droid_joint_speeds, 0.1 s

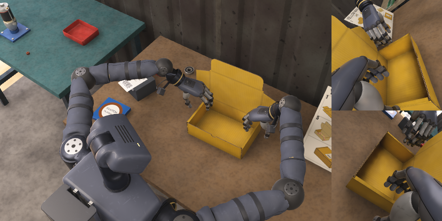R joints 88 34 -80 67 116 -81 -63, 603 -149 109, 1 -3 -100, -8 100 -3, 62, tips 15 8 124, 21 85 126, 4 85 125, -13 86 122, -28 88 109. L joints 96 47 -93 95 116 -46 -30, 565 99 127, 7 -18 -98, -34 92 -19, 62, tips 15 -8 124, 21 -85 125, 4 -86 125, -12 -86 121, -27 -88 109. Torso joints 553. Base. Camera -245 -552 1370, 44 46 -77, 64 -77 -9

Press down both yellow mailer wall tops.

[-0.34, 0.16, 0.33, -0.23, 0.45, -0.02, -0.42, 0.35, 0.000, 0.000, 0.000, 0.000, 0.000, 0.000, 0.000, 0.000, 0.000, 0.000, 0.000, 0.000, 0.000, 0.000, 0.000, -0.29, -0.13, 0.34, -0.85, 0.58, -0.97, -1.37, 0.35, 0.000, 0.000, 0.000, 0.000, 0.000, 0.000, 0.000, 0.000, 0.000, 0.000, 0.000, 0.000, 0.000, 0.000, 0.000, -0.007, 0.000, 0.000, 0.00]
